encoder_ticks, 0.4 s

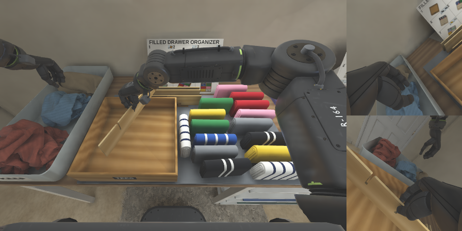R joints 101 12 -98 96 91 -41 13, 459 154 199, 3 9 -100, 27 96 10, 0, tips 13 33 104, 19 46 105, 3 45 105, -11 45 102, -23 42 91. L joints 106 80 -91 101 82 -69 23, 522 416 260, 0 0 -100, -100 1 0, 18, tips 13 -24 104, 18 -54 105, 3 -55 105, -10 -55 102, -23 -57 92. Torso joints 678. Base. Head 0 50. Camera 130 2 548, 64 0 -77, 0 -100 0
3197,2182,929,3141,3078,1583,2201,0,13,33,104,19,46,105,3,45,105,-11,45,102,-23,42,91,3259,2955,1008,3198,2982,1257,2305,18,13,-24,104,18,-54,105,3,-55,105,-10,-55,102,-23,-57,92,678,0,0,2048,2048,2621

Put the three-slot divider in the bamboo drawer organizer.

3170,2160,963,3139,3137,1566,2082,0,12,49,97,17,35,100,3,41,103,-10,43,101,-23,42,92,3259,2955,1008,3198,2982,1257,2305,18,12,-24,105,18,-55,105,3,-55,106,-10,-55,102,-23,-57,92,678,0,0,2048,2049,2621
